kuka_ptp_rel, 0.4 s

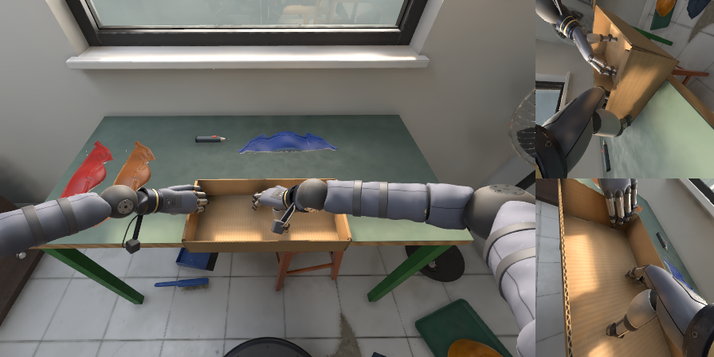R joints 64 31 -97 98 43 -40 35, 499 -10 795, 1 1 -100, 65 76 1, 96, tips 16 -10 122, 21 106 124, 5 113 124, -13 107 122, -28 104 102. L joints 56 62 -88 101 84 -18 -70, 530 224 814, 57 2 -82, -3 100 0, 4, tips 19 -48 121, 22 -67 124, 4 -68 124, -12 -68 121, -28 -69 109. Torso joints 714. Base. Head 0 50. Camera 126 1 1421, 64 0 -77, 0 -100 0

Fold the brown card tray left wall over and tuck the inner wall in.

R: PTP_REL {A1 0.00, A2 -0.05, A3 0.00, A4 -0.02, A5 -0.03, A6 -0.03, A7 0.03}
R: GRIP(89.3)
R: SET_middle({middle_x -1.1, middle_y -5.1, middle_z 1.1})
L: PTP_REL {A1 -0.05, A2 0.29, A3 0.10, A4 -0.07, A5 1.12, A6 -0.02, A7 -1.17}
L: GRIP(0.0)
L: SET_thumb({thumb_x -0.7, thumb_y 1.4, thumb_z 1.0})
L: SET_middle({middle_x -0.3, middle_y 1.5, middle_z -1.2})
L: SET_ring({ring_x -0.3, ring_y 2.1, ring_z 0.3})
L: SET_little({little_x 1.0, little_y 4.5, little_z 0.2})
